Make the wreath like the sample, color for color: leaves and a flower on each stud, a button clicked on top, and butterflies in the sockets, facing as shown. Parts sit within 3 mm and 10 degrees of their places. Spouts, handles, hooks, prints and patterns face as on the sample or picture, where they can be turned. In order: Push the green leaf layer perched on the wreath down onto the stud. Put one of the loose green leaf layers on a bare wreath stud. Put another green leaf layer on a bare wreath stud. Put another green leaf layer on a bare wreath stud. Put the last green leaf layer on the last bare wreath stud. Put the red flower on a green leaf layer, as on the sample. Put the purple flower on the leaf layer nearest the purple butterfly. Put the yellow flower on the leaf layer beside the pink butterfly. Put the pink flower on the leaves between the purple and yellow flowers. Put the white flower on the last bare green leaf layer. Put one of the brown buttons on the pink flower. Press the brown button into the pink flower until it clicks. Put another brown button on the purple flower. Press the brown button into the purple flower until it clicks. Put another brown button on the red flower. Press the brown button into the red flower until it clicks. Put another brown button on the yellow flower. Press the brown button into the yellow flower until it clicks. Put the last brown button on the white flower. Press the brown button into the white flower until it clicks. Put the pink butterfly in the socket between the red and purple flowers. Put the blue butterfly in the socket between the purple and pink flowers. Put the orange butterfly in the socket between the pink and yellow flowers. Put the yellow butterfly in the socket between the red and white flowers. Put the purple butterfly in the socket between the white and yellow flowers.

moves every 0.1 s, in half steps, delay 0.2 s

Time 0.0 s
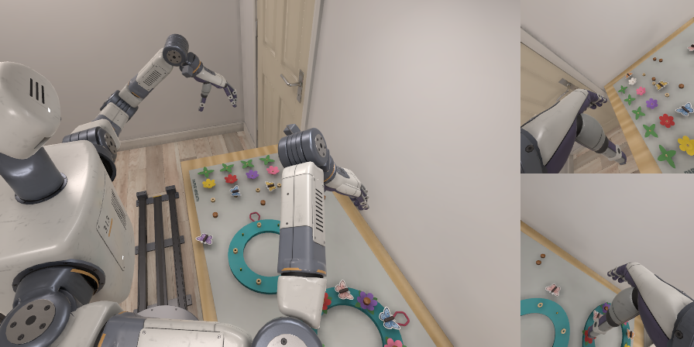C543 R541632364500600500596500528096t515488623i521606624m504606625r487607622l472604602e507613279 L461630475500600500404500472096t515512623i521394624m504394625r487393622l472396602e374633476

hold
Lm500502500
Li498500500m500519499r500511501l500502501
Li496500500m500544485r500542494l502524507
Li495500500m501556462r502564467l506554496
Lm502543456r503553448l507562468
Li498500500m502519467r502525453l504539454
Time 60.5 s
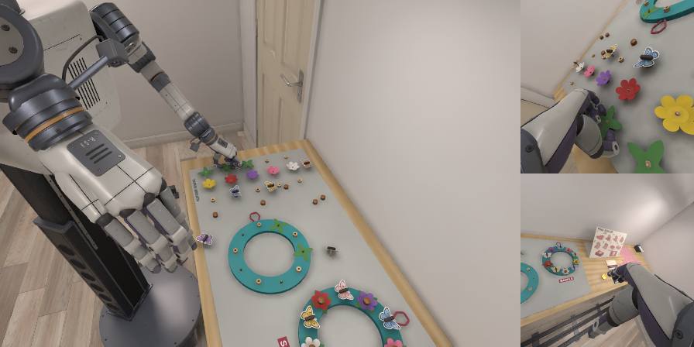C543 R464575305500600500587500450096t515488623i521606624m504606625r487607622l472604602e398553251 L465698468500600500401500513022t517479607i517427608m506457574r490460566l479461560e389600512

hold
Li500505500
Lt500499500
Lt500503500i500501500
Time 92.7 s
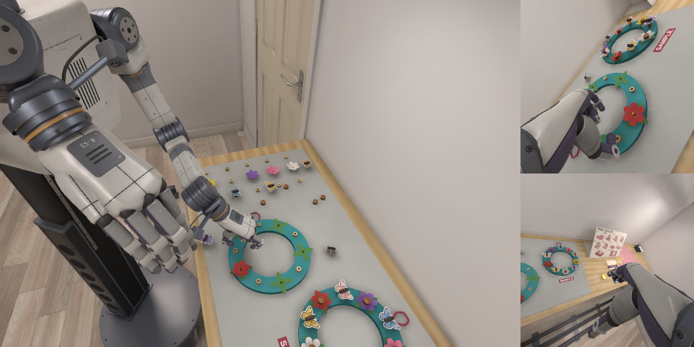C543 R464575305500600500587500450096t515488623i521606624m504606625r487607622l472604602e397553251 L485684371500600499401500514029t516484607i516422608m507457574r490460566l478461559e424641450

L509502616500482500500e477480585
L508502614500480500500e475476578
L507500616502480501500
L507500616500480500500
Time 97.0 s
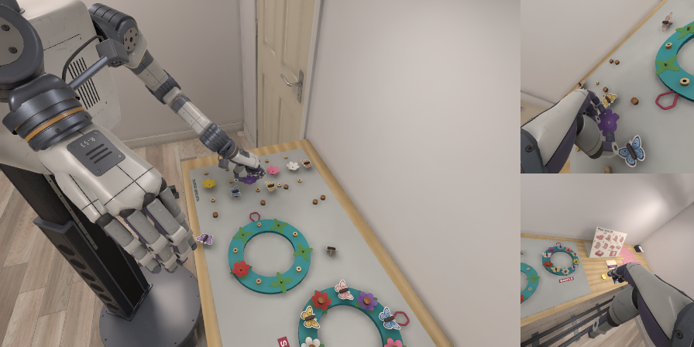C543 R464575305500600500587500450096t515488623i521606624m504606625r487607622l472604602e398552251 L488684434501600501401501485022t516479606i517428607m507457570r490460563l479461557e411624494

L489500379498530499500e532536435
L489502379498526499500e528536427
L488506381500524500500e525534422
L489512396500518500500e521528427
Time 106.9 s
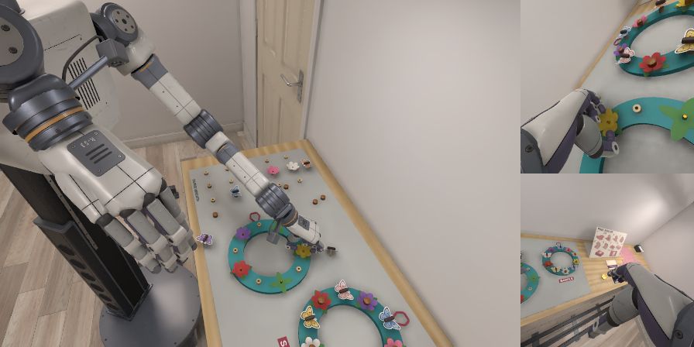C543 R464575305500600500587500450096t515488623i521606624m504606625r487607622l472604602e398553251 L531695371500600500402500519022t517479607i517428608m507457571r490459563l478461557e454629438

L500458506t500503501m500500501r500500501l500500501
L495452528500498500500t501502500i500498500m500500502r500500502l500500502
L489456555500496500500m500500503e494500565
L479472586499490502500r500500502
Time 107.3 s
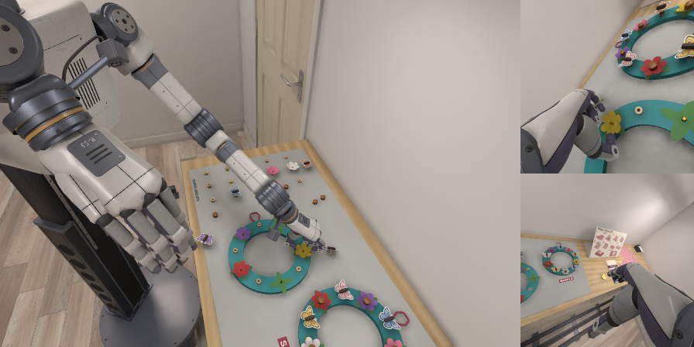C543 R464575305500600500587500450096t515488623i521606624m504606625r487607622l472604602e398553251 L531692371500600500402500519028t515483607i516423608m507457571r490459563l478461557e454629440

L476486606499486502500l501500501
L475496618500482500500
L474498620500482500500
L472500619500480500500
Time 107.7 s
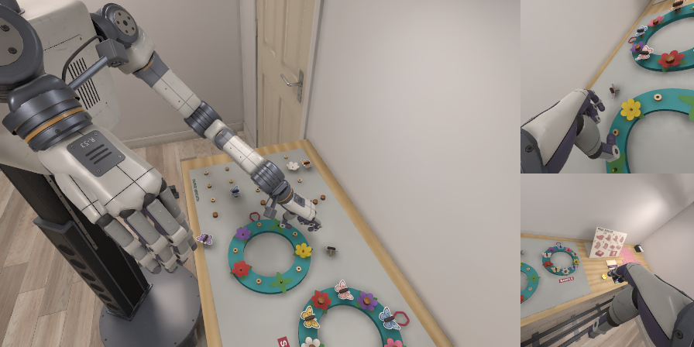C543 R464575305500600500587500450096t515488623i521606624m504606625r487607622l472604602e397553251 L528684386500600500401500513030t516485607i516422608m507457574r490459565l478461559e451630454

L475500616500478500500e460486584
L475502616500478500500
L475502618502478501500t500499500
L473502617501478503500
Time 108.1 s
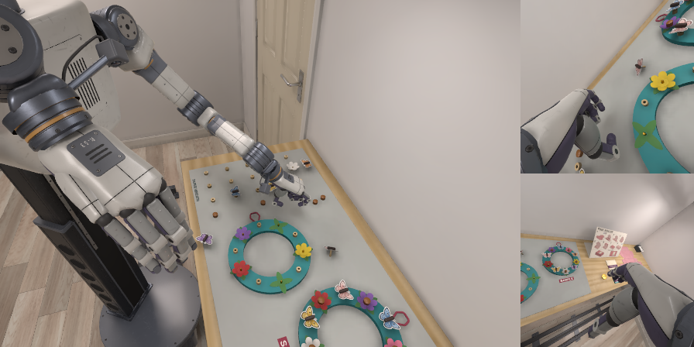C543 R464575305500600500587500450096t515488623i521606624m504606625r487607622l472604602e397553251 L523684409500600500400500500030t516485607i516422608m507457574r490459566l479461559e442629472

L475500618500478500500
L475500618500480500500
L473500615500480500500e462458572
L475504616500482500500
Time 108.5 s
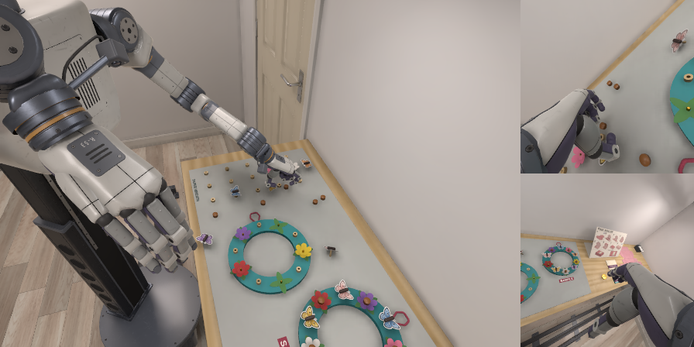C543 R464575305500600500587500450096t515488623i521606624m504606625r487607622l472604602e397553251 L517684433500600500401500484029t516484607i516422608m507457574r490459566l479461559e433624487

L478508608500486500500
L481518586501490503500
L485524558502494501500
L493520529
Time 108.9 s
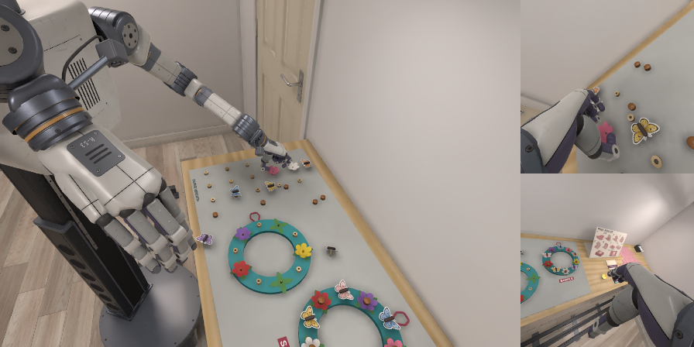C543 R464575305500600500587500450096t515488623i521606624m504606625r487607622l472604602e398553251 L512685455500600499404500473029t516484607i516422608m507457574r490459566l479461559e425616500

L498508512500498500500
hold
hold
hold
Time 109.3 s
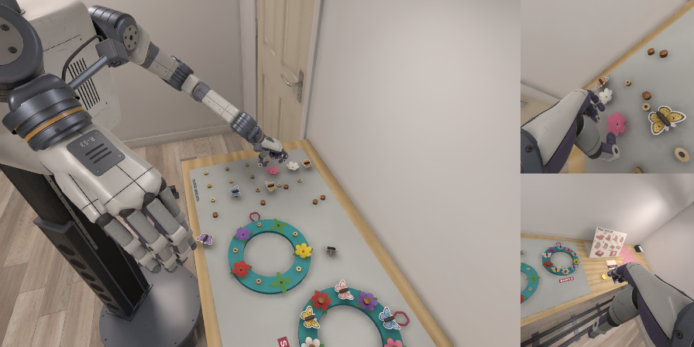C543 R464575305500600500587500450096t515488623i521606624m504606625r487607622l472604602e398553251 L510688463500600500405500470029t516484607i516422608m507457574r490459566l479461559e423613503

L503524497
L503544497501502498500
L503548497
L503532499
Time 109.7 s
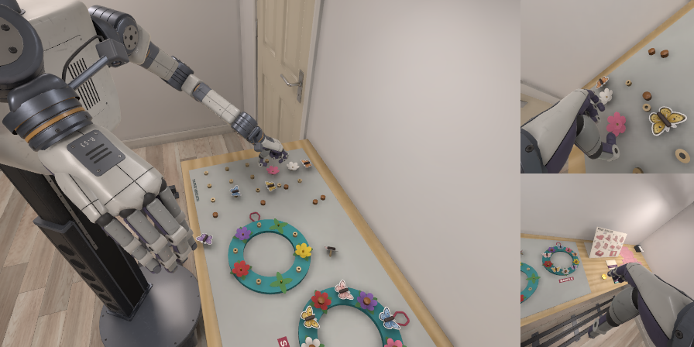C543 R464575305500600500587500450096t515488623i521606624m504606625r487607622l472604602e398553251 L511688463500600500405500469029t516484607i516422608m507457574r490459566l479461559e423614502

L501516498
hold
hold
Lt500494499i500504500
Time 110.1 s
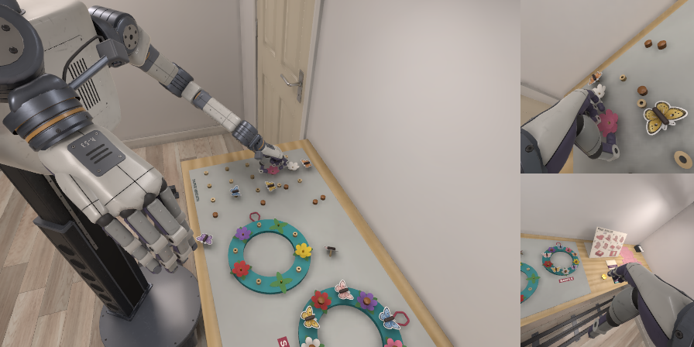C543 R464575305500600500587500450096t515488623i521606624m504606625r487607622l472604602e398553251 L511696463500600500405500470029t516484607i516422608m507457574r490459566l479461559e422618499

L500500500
Li500505500
Lt500501499i500501499
Lt500501500m500500498r500500499l500500499
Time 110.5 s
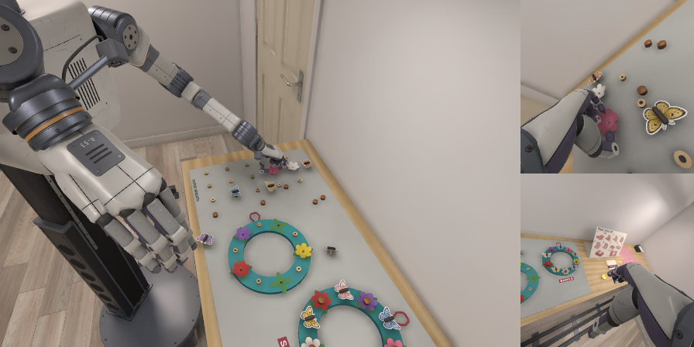C543 R464575305500600500587500450096t515488623i521606624m504606625r487607622l472604602e398553251 L511696463501600500405501470023t516480607i516425608m507457574r490459566l479461559e422618499

Lt500499500i500501500r500500498l500500498
L500496500t500499500i500501500m500500497r500500497
L500478500
L501458498t500498500i500502500
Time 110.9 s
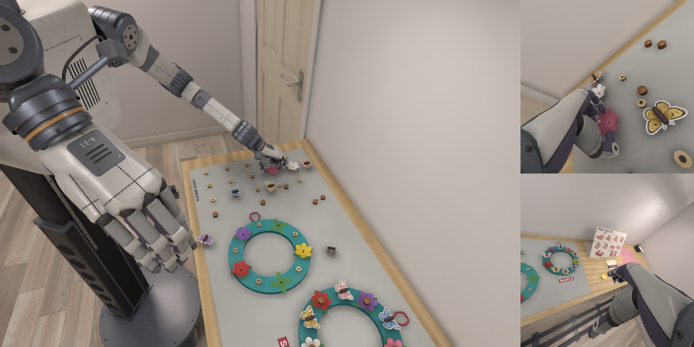C543 R464575305500600500587500450096t515488623i521606624m504606625r487607622l472604602e398553251 L511696463501600500405501470023t516480606i516426607m507457572r490459564l479461558e422618499

L500446481502504501500e512476516
L500446456499508502500
L502460423499514502500l500500499
L503478398499520502500
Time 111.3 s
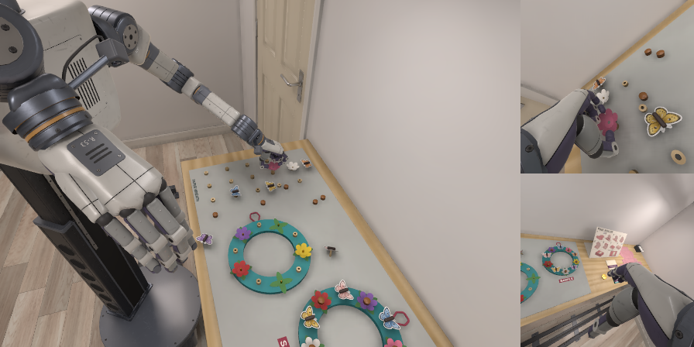C543 R464575305500600500587500450096t515488623i521606624m504606625r487607622l472604602e398553251 L511688461501600500404501472022t516479607i517427608m507457571r491459563l479461557e423615501

L504490384500524500500
L503496381500526500500
L503500381500528500500
L504500384500530500500e536528446
